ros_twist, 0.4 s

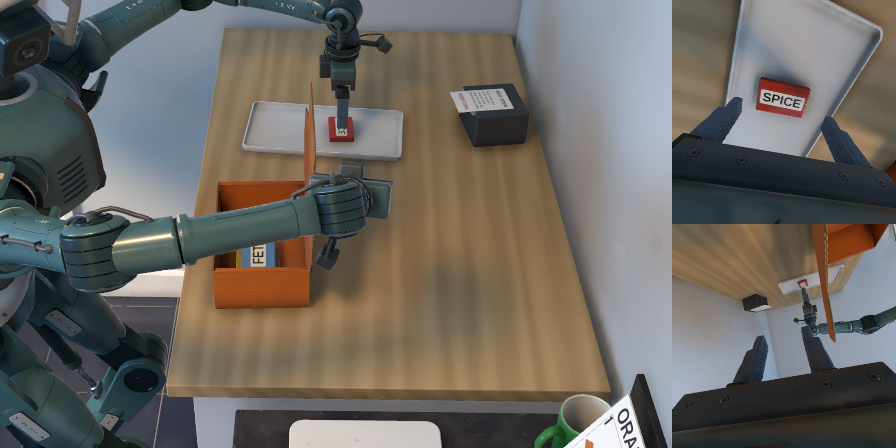R 582 -189 293, 15 87 -48, -99 16 -1, 44. L 568 367 67, 0 0 -100, 4 -100 0, 101. Base. Camera 521 -1360 1187, 2 77 -64, 100 0 3

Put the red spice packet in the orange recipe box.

right_twist: {linear: {x: 0.000, y: 0.000, z: 0.000}, angular: {x: 0.00, y: 0.00, z: 0.00}}
right_gripper: {position: 0.044}
left_twist: {linear: {x: -0.005, y: 0.005, z: -0.044}, angular: {x: 0.00, y: 0.01, z: 0.00}}
left_gripper: {position: 0.093}
cmd_vel: {linear: {x: 0.000, y: 0.000}, angular: {z: 0.000}}
